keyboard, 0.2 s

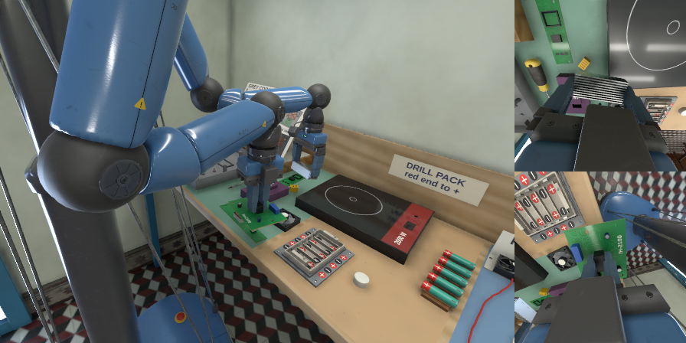R 23 324 501, 0 100 0, -86 0 -51, 17. L 183 325 748, -1 100 1, 50 1 -86, 90. Base. Camera 1295, 3 43 90, 100 -7 0

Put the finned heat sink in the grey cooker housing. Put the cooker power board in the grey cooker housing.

R> x6 L> x5 B -18 41 1.5
